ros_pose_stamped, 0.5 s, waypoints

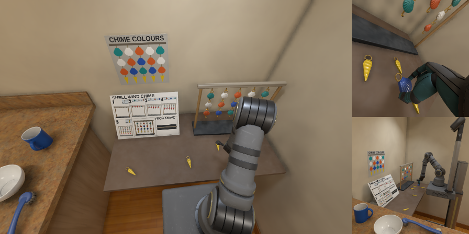R 363 -234 71, 0 -4 -100, 51 -86 4, 23, tips 13 15 105, 13 64 105, 6 37 57. Base. Head -7 49. Camera 17 149 821, 66 -8 -75, -12 -99 0
pose: {position: {x: 0.3634, y: -0.2340, z: 0.0707}, orientation: {x: 0.964, y: 0.266, z: -0.004, w: 0.021}}
gripper: {position: 0.0226}
thumb: {thumb_x: 0.0126, thumb_y: 0.0152, thumb_z: 0.1046}
index: {index_x: 0.0129, index_y: 0.0640, index_z: 0.1050}
middle: {middle_x: 0.0056, middle_y: 0.0369, middle_z: 0.0573}
base: {forward: 0.0000, left: 0.0000, turn_left: 0.000}
head: {pan: -0.118, tilt: 0.848}

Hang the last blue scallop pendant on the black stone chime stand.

pose: {position: {x: 0.4483, y: -0.2973, z: 0.1656}, orientation: {x: 0.964, y: 0.068, z: 0.255, w: 0.033}}
gripper: {position: 0.0080}
thumb: {thumb_x: 0.0128, thumb_y: 0.0190, thumb_z: 0.1042}
index: {index_x: 0.0133, index_y: 0.0601, index_z: 0.1045}
middle: {middle_x: 0.0056, middle_y: 0.0369, middle_z: 0.0577}
base: {forward: 0.0000, left: 0.0002, turn_left: 0.000}
